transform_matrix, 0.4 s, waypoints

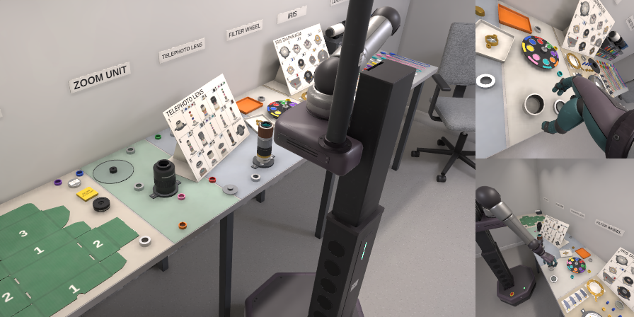R 354 -453 96, 0 1 -100, 77 -64 -1, 70, tips 15 4 124, 24 89 125, 6 90 125, -10 40 66, -21 39 59. Base. Camera -538 1065 1056, 55 -61 -57, -73 -69 3
matrix: 0.643 0.765 -0.004 0.354 0.765 -0.643 0.006 -0.453 0.002 -0.007 -1.000 0.096; gripper: 0.070; thumb: 0.015 0.004 0.124; index: 0.024 0.089 0.125; middle: 0.006 0.090 0.125; ring: -0.010 0.040 0.066; little: -0.021 0.039 0.059
base: 0.000 0.000 0.000

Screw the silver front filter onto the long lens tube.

matrix: 0.645 0.764 -0.002 0.343 0.764 -0.645 0.000 -0.544 -0.002 -0.002 -1.000 0.046
